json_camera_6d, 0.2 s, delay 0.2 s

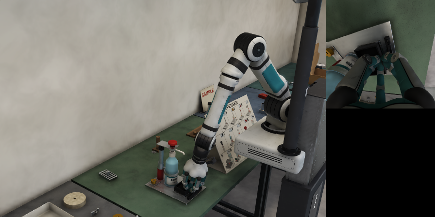R 116 343 1611, -21 86 47, -31 40 -86, 5, tips 0 -9 147, 13 -3 146, 8 10 146, -6 8 147, -9 -3 147. Base. Camera 943, 3 -93 -37
{"arm": {"position": [0.116, 0.343, 1.611], "rotation": [0.925, 0.331, -0.184, -0.314, 0.398, -0.862], "gripper": 0.005, "thumb": [0.000, -0.009, 0.147], "index": [0.013, -0.003, 0.146], "middle": [0.008, 0.010, 0.146], "ring": [-0.006, 0.008, 0.147], "little": [-0.009, -0.003, 0.147]}, "base": [0.000, 0.000, 0.000]}

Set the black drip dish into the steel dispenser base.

{"arm": {"position": [0.113, 0.347, 1.614], "rotation": [0.944, 0.247, -0.219, -0.308, 0.423, -0.852], "gripper": 0.000, "thumb": [0.000, 0.001, 0.141], "index": [0.001, -0.001, 0.139], "middle": [0.001, 0.001, 0.139], "ring": [0.003, -0.004, 0.138], "little": [0.005, 0.001, 0.138]}, "base": [0.000, 0.000, 0.000]}
